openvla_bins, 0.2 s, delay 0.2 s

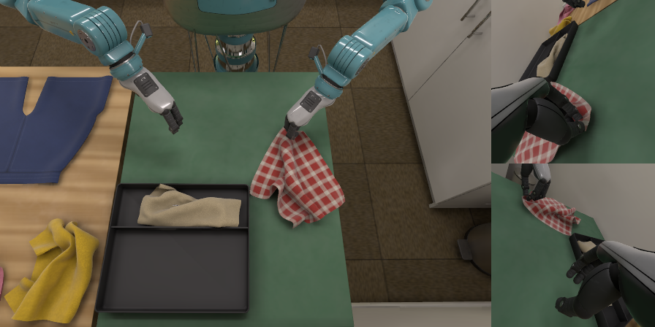R -185 -109 688, -1 38 92, 69 67 -27, 36, tips 15 22 124, 21 72 126, 4 73 125. L 130 -90 758, -1 39 92, 72 -63 28, 0, tips 16 -42 123, 20 -56 126, 4 -53 124. Base. Camera 699, 1 -38 -93

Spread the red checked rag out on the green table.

128 128 128 128 128 128 96 128 128 128 128 128 128 128 128 128 127 113 133 128 128 128 0 128 128 128 128 128 128 128 128 128 128 128 128
